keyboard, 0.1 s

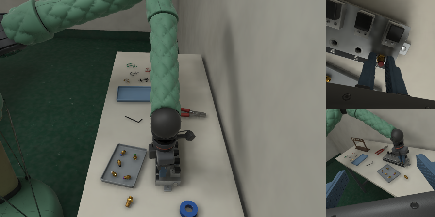R -355 336 260, 64 19 74, 74 9 -67, 110. L 31 715 576, 0 100 0, 13 0 -99, 16. Camera 1563, 3 62 78, 100 -5 0

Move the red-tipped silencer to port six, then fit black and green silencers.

L> q12
